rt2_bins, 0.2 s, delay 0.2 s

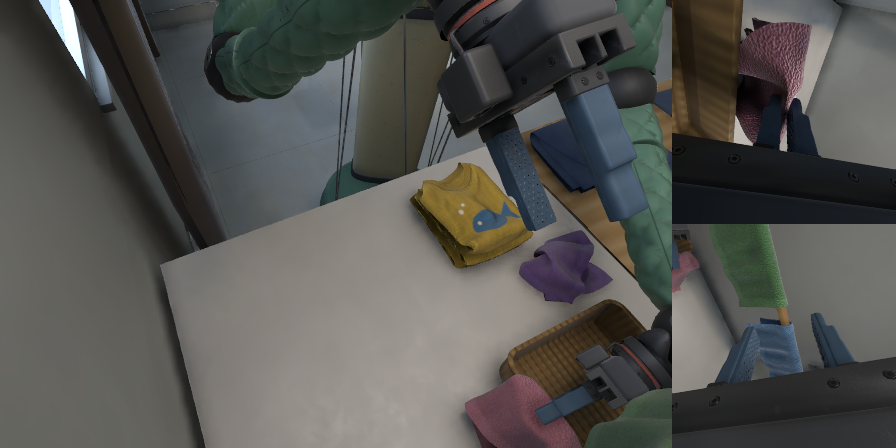R 874 26 517, 73 47 -50, 43 25 87, 56. L 927 183 122, 42 -71 -56, 29 -48 83, 8. Base. Camera 1041 -117 716, -56 -4 -83, -10 99 2

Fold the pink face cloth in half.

0 128 128 128 128 128 128 125 121 139 126 132 132 128 238 128 128 128
